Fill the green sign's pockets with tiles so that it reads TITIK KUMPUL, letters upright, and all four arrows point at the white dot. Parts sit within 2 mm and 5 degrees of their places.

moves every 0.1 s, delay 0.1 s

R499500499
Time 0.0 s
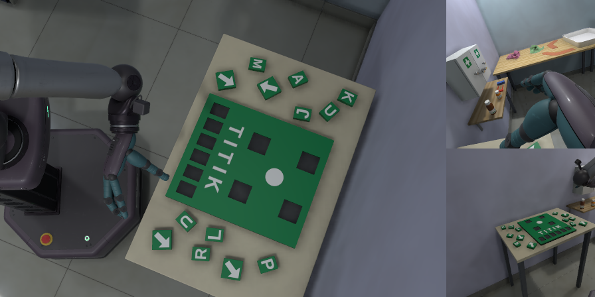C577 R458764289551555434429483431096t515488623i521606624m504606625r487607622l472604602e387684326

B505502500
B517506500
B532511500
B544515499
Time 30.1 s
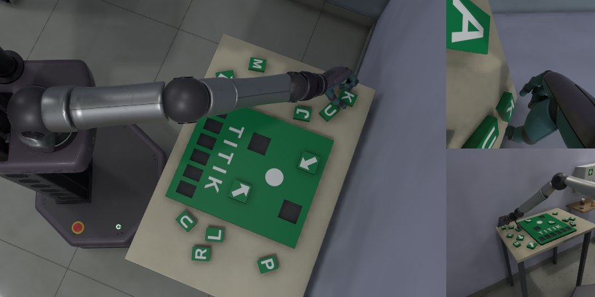C577 R590841371566566465546500589039t515510624i515584626m506544574r490540566l478539560e480751336

R499499499
Rt500504500i500496500
hold
R499500499t500504500i500495500
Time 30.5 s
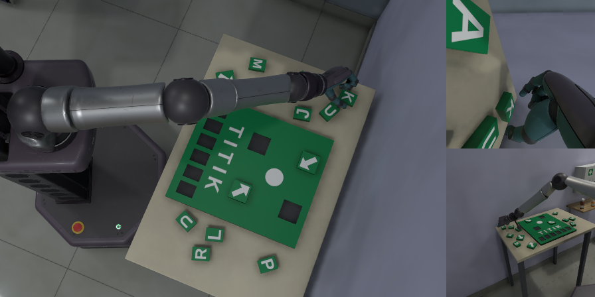C577 R590841371567566465547500588036t515512624i515582626m506544574r490540566l478539560e480751335

R499501499t500504500i500495500
hold
R499501499i500496500
R498501499t501508499i501492499m500500498r500500498l501501498
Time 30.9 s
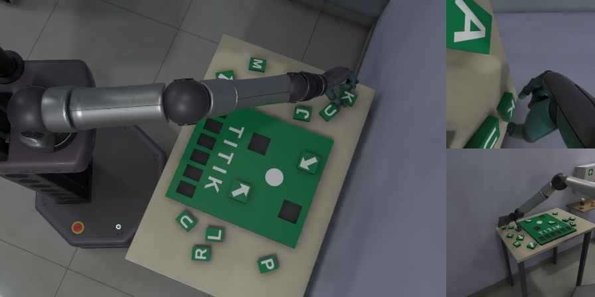C577 R590842370567566465547500588029t515516624i515576626m506544574r490540566l478539560e480751335

R498505499t501501500i500501500m500500501r499500500l501500500
R499508500t500499500m500500501r500500501l500500501
R499508500m500500501r500500501
R499505500
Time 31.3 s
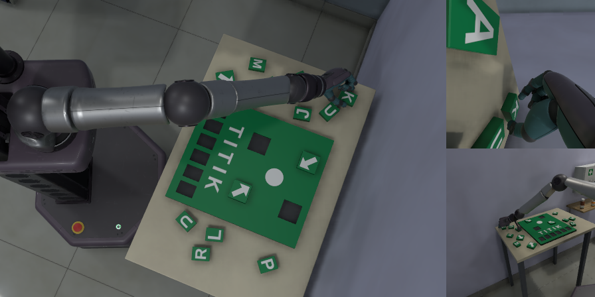C577 R590843370567566465547500588026t515518624i515575626m506544574r490540566l479539559e480753335

R499502499
hold
hold
hold
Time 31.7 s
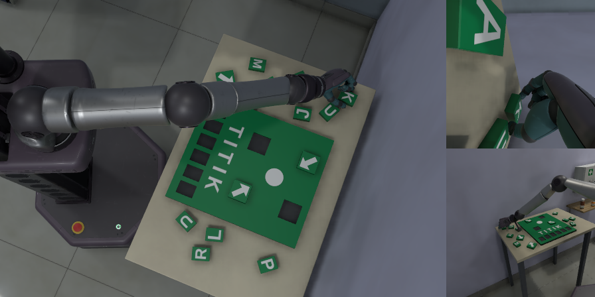C577 R590845370567566465547500588028t515517624i515577626m506544575r490540566l478539560e481754335

Rt500506500i500494500
hold
Rt500505500i500494500
Rt500504500i500494500
Rt500499500i500499500
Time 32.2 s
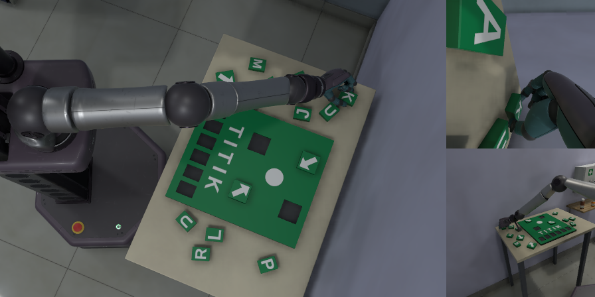C577 R590845370567566465547500588020t515522624i515571626m506543574r490540566l478539560e481754335

Rt500505499i500494498m500500499r500500499l501500499
Rt501511498i501489497m500500497r500500497l501500497
Rt501515497i501486497
R499498499m500500497r500500497l501500497
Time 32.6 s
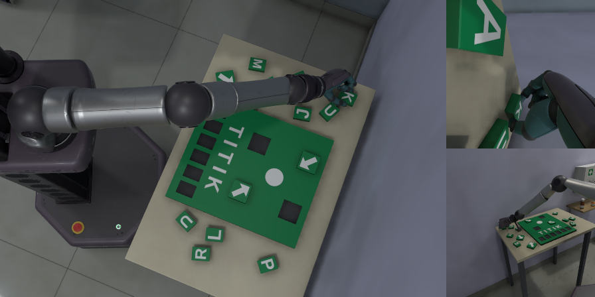C577 R590845370567566465547500588019t515523624i515569625m506544572r490540564l479539558e481754335

R499493499t501515497i502486497m500500497r500500497
R498487499m500500497r500500497l501500498
R492481499m500500497r500500497l500500498
R483478498500499500500
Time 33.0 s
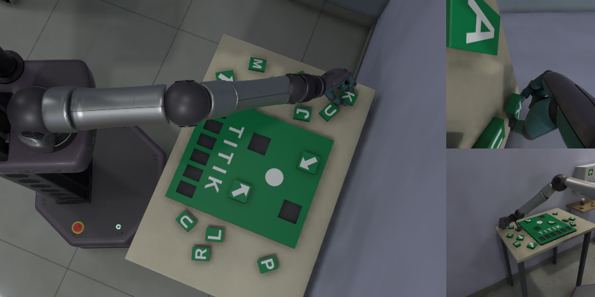C577 R590843370567566465547500588018t515523624i515569625m506544569r490540561l479539555e480753335

R470479496m500500497r500501497l500500498
R459481494500499500500
R449485493500499500500m500500497l500501498e486464475
R442488493500498500500e484466472
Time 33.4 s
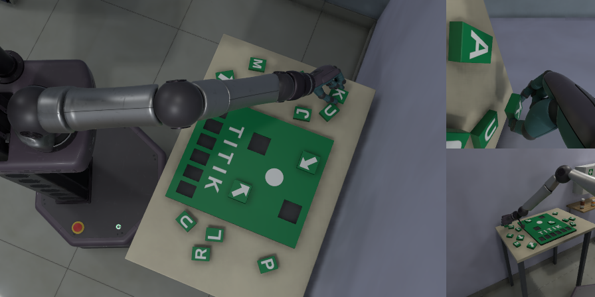C577 R579836369567566466546500589018t515523624i515569626m506544565r490541558l479539553e477742331

R437491493m500501498r500501499l500501499e483469473
R436494492500498501500
R435496492
R436498492500499501500r499501499l500501499
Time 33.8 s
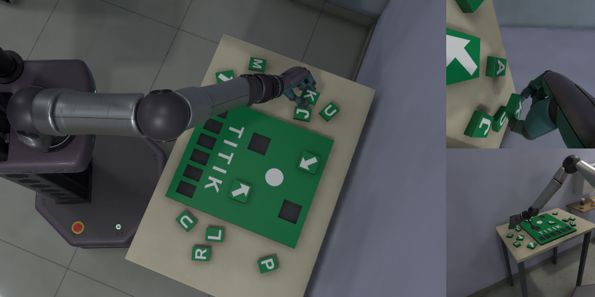C577 R558833367568566467544500590019t515523624i515569626m506545563r490541557l478541552e471730321

R436499493500499500500e485482484
R436500492500499500500e486486483
R436501492500498500500
R436502492
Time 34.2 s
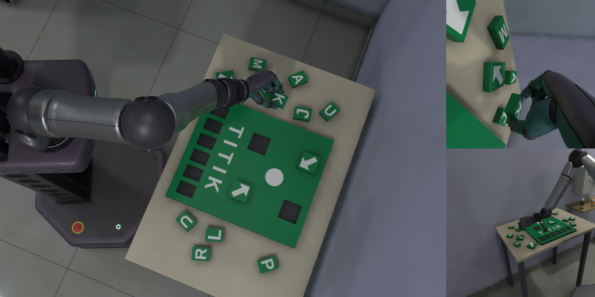C577 R535833365568566468542500591019t515523624i515569626m506545563r490542556l478541551e465723315

R436503492500498500500
R437505492e495497491
R441505493e498501491
R447505494500499501500e501505492
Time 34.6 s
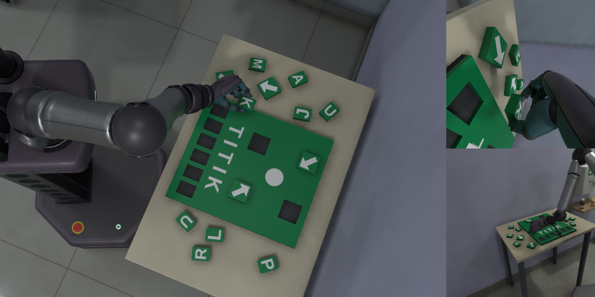C577 R513834363569566470540500592019t515523624i515569626m506545563r490542556l478541551e462720312

R457508495
R467512496500498500500
R479515497500499500500
R490513499
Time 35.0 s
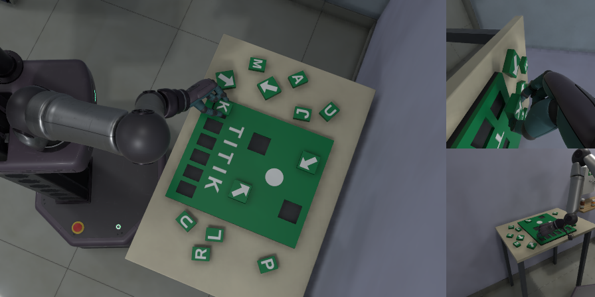C577 R499837361569566471539500592019t515523624i515569626m506545563r490542556l478541551e463723309

R496508499
R499504500
hold
hold
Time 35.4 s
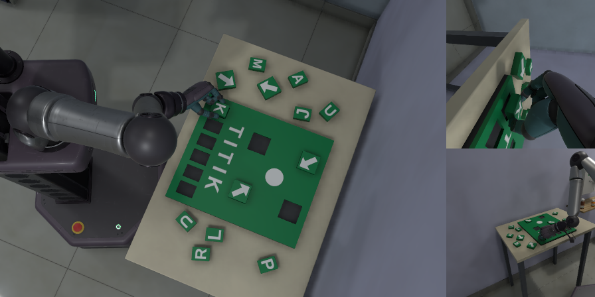C577 R497840361569566471539500592019t515523624i515569626m506545563r490542556l478541551e466727309

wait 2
R499500499
R498502499499500500500
R498504499
R499504500
R500504499
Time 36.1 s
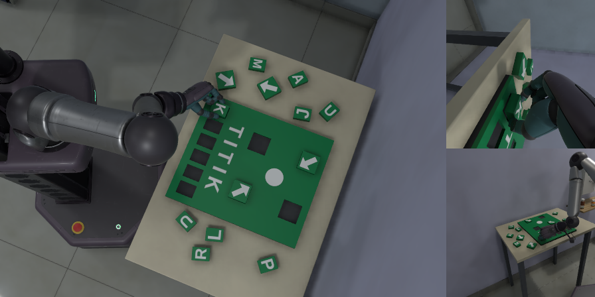C577 R497841361569566471539501592019t515523624i515569626m506545563r490542556l478541551e466728309

hold
R500502499
R499501499
hold
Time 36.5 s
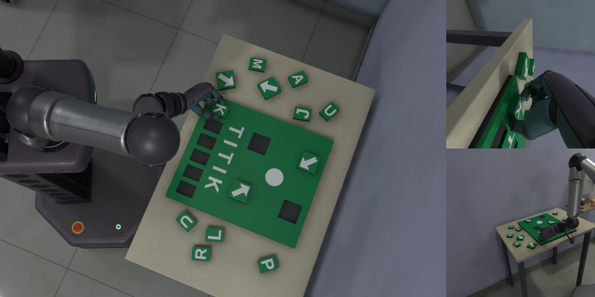C577 R497842361569566470539501592019t515523624i515569626m506545563r490542556l478541551e467729309

hold
hold
R499499500t500508499i501493499
R499498500t500499500i500499500
R499497500t500498500i500502500
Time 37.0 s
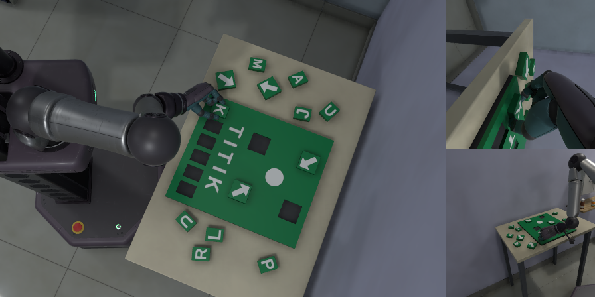C577 R497843361569566470539501592019t515523625i515569626m506545563r490542556l478541551e467729309

R499496500t500496500i500504500
R499492500t500491500i500511500m500499503r500499502l500499501
R500487500m500500506r501497503l501497503
R504482505m500500506r500499506l501498505e489482501
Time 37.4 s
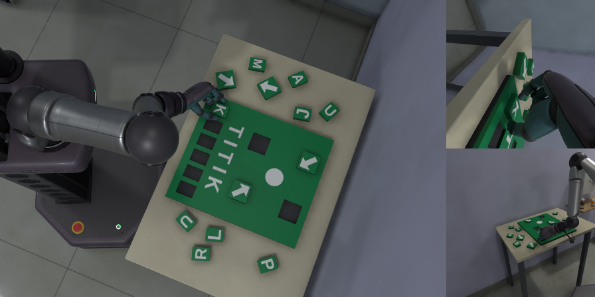C577 R497841361569566470539501592030t515516625i515577626m506544565r490541557l478541551e467728310

R509480512500498500500m500500506r500500504
R517484522500496500500m500499505r500499503
R524489531501494500500r500500502l500500502
R530494540501494501500m500500502r500500502
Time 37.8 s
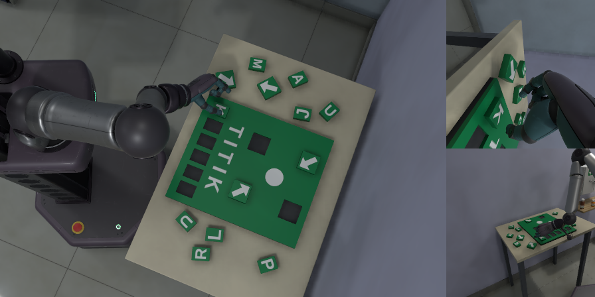C577 R501835366570566472536501593035t515513625i515581626m506543573r490540562l479539556e463721311

R534496546501493501500r500500502l500500502
R537498549500493501500r500500502e511506526
R537501548500493500500r500500502l501500502
R534506544501494500500
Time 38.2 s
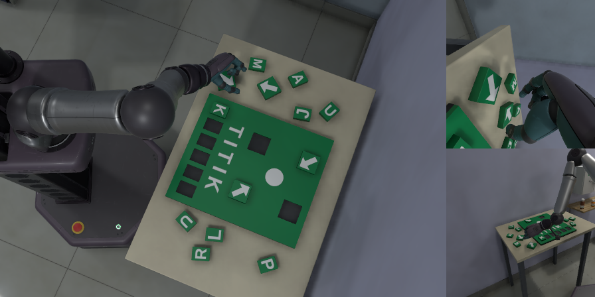C577 R514834382571567478529501596035t515512625i515581626m506544574r490540565l478539558e465721320

R529511538501494500500
R521516527501495501500
R513517518501496501500
R506512508
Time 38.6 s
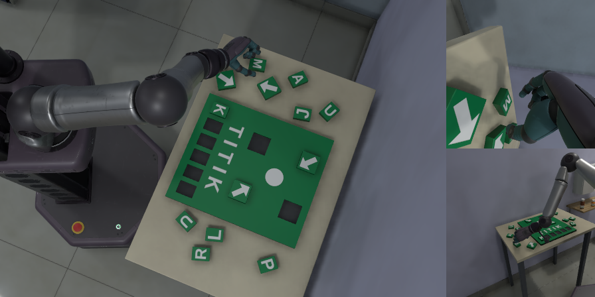C577 R524839395572568483522501597035t515512625i515581626m506544574r490540566l479539559e471727328

hold
hold
hold
R499505499t500505500i500495500
R499511500
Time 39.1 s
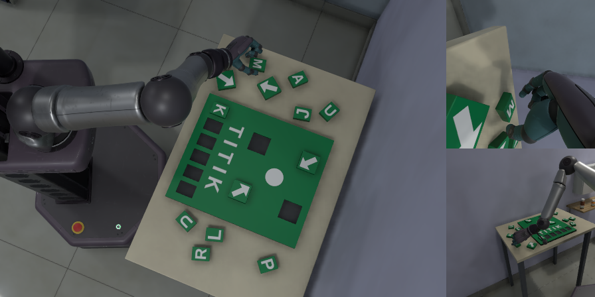C577 R525841397572568485521500598035t515512625i515581626m506544574r490540566l479539559e473731328

R499512500i500495500e506514498
R499508499t500504500i500493500
R499503499t500504500
Rt500504500i500493500
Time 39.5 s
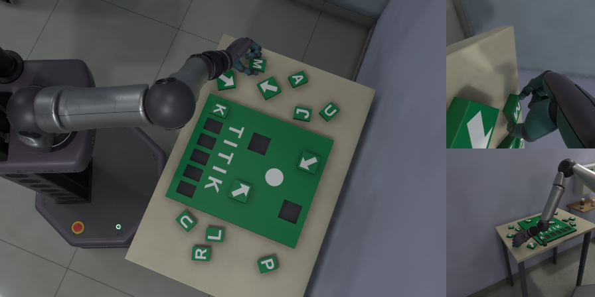C577 R525845397572568485521500598027t515518625i515574626m506544574r490540566l479539559e474734328

Rt500505500i500493500
Rt500505500i500493500
Rt500504499i500495499
Rt501509498i502490497m500500498r500501498l500500498
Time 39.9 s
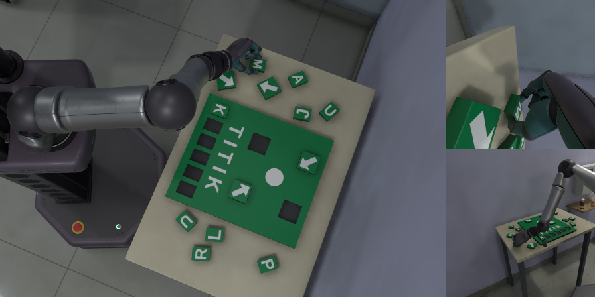C577 R525845397572568485521500598020t515521625i515568626m507544574r490540566l479539559e474735328

Rt501515496i502485495m500500497r500500497
R499498499t501516496m500500497r500500497l501500497
R499494499t501517497i502485496m500500497r500500497
R498488498m500500497r500500497l501501497
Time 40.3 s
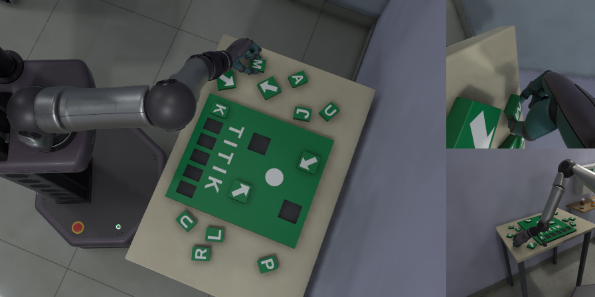C577 R525845397572568485521500598019t515522624i515567625m507544571r490540563l479539557e474735328

R495482493t501516497m500500497r500500497
R491479486500501500500
R485479476500503499500m500500497r500501497l500500498
R478481467500504500500
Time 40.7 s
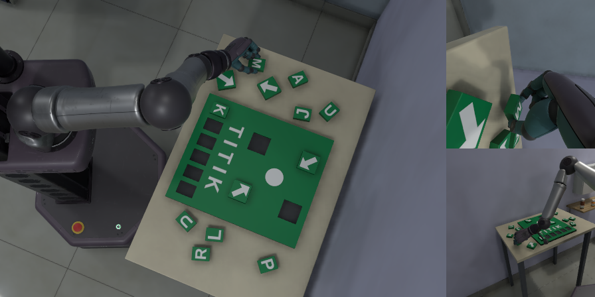C577 R524840395572568484521500598019t515522625i515567626m507544568r490540560l479540554e472729327

R473484458500504500500m500500497l500500498e482480472
R469487452500504500500m500500497r499501498l500501499e481482466
R467491449500505500500e481486464
R466495448500505500500
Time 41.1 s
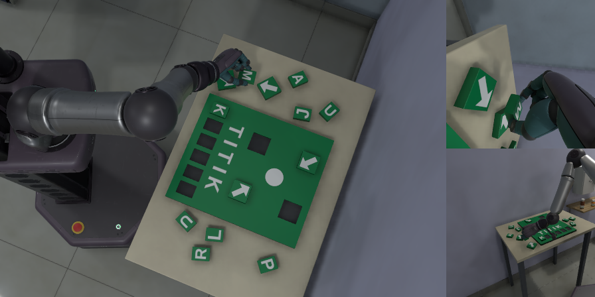C577 R515834382571568481526500597019t515522625i515567626m507544564r490541557l479540552e466722318

R467498448500505500500m500501499r500501499l500501499
R467500447500504500500
R466502448500504500500e479498462
R466504448500505500500e479501461
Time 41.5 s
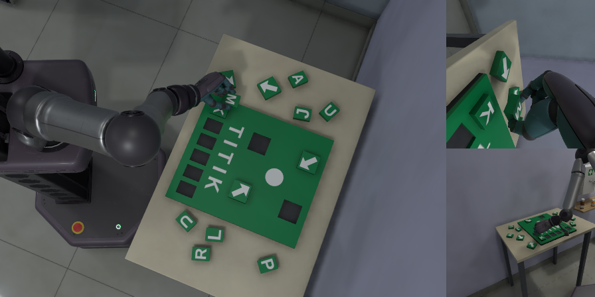C577 R504833363570568477531500595019t515522625i515567626m507545562r490542556l478542551e458718305

R469505452500505500500e479503464
R472506457500505500500e481504467
R477509465499504500500e486509473
R482512474499503500500e493513478
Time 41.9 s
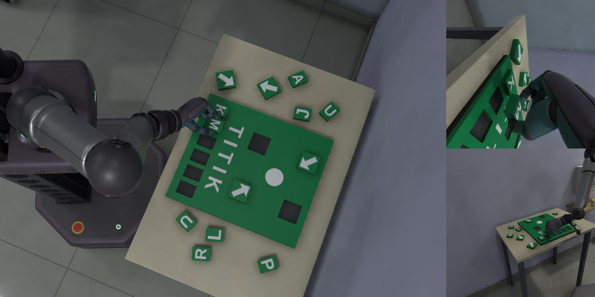C577 R492835346569568474536499593019t515522625i515567626m507545562r490542556l478542551e451719292

R489514484
R494513493500501501500
R498509497
hold
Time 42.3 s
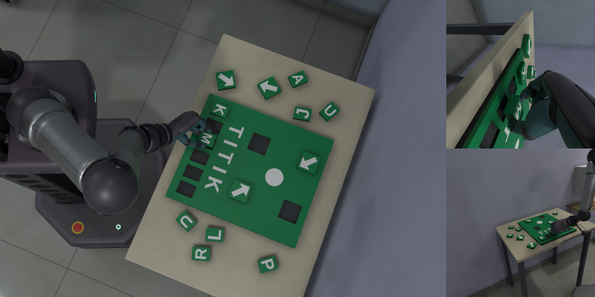C577 R488839339568568471539500592019t515522625i515567626m507545562r490542556l478542551e449724286

hold
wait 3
R499499501
hold
R500499501
